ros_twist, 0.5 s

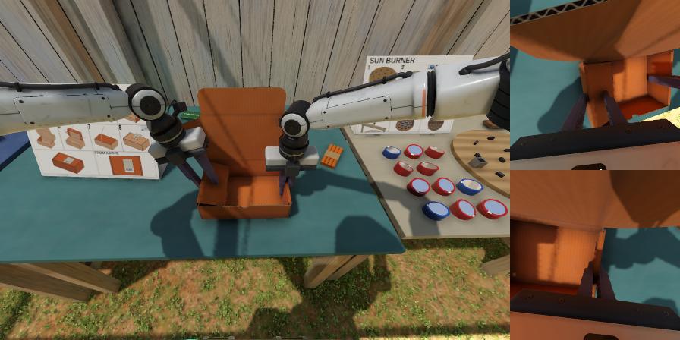R 494 -93 29, 1 -1 -100, 2 -100 1, 9. L 491 141 79, 1 -27 -96, 3 -96 28, 40. Base. Head 0 48. Camera 148 0 509, 67 0 -74, 0 -100 0

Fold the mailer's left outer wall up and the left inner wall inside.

right_twist: {linear: {x: 0.000, y: 0.000, z: 0.000}, angular: {x: 0.00, y: 0.00, z: 0.00}}
right_gripper: {position: 0.000}
left_twist: {linear: {x: 0.001, y: -0.005, z: -0.030}, angular: {x: 0.41, y: 0.02, z: -0.01}}
left_gripper: {position: 0.039}
cmd_vel: {linear: {x: 0.000, y: 0.000}, angular: {z: 0.002}}
head: {pan: 0.00, tilt: 0.00}
